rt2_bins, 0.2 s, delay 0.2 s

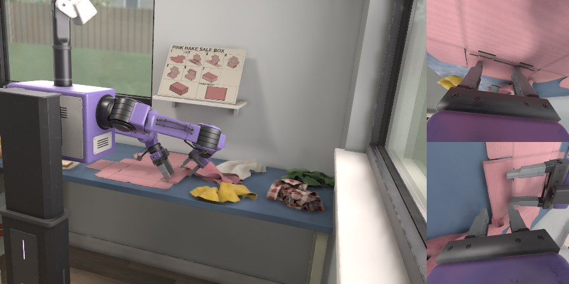R 504 -306 53, 7 64 -76, -12 76 63, 43. L 480 -224 24, 10 -53 -84, 98 19 -1, 64. Base. Camera -1036 -935 629, 92 30 -25, 33 -94 7

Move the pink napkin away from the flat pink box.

0 149 127 129 111 126 125 92 128 128 128 128 128 128 81 128 128 128
